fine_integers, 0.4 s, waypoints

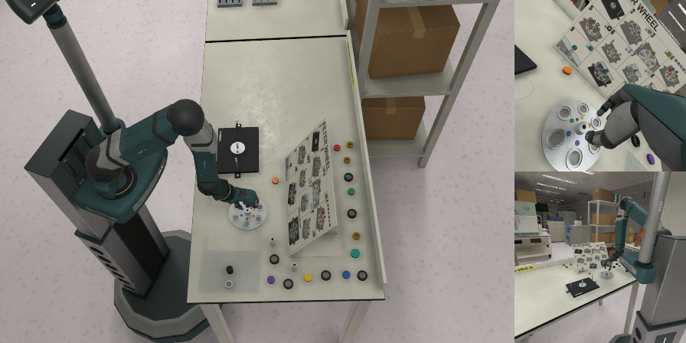R 416 187 967, 0 0 -100, 90 43 0, 21, tips 15 22 124, 15 72 125, 6 43 75. Base. Camera 857 -521 2565, -25 46 -85, 92 39 -6
41648,18737,96690,16699,26610,-70,2097,1508,2179,12422,1531,7204,12521,637,4347,7470,0,0,0

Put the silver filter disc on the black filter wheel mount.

41314,19073,92494,16650,26649,-71,2091,1498,2194,12422,1525,7173,12521,634,4347,7479,-11,1,-2
